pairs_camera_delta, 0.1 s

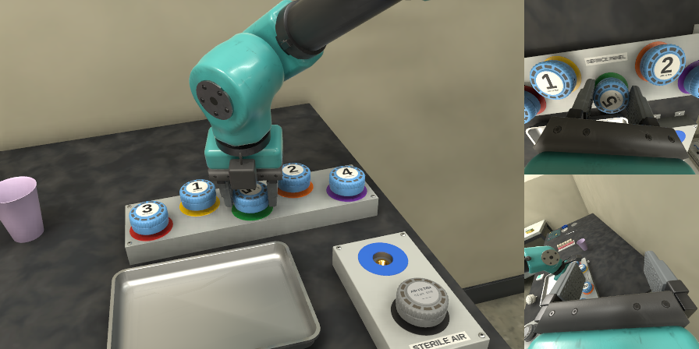R 189 -311 733, -97 10 24, 17 -46 87, 94. L -16 24 687, 8 68 73, 100 -1 -9, 51. Camera 442, -6 -85 -53

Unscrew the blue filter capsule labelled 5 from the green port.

R: position x=+0 y=+0 z=+0 | L: position x=-1 y=+0 z=+0 rotation rx=-0.5 ry=-11.7 rz=-6.8 grip=-10
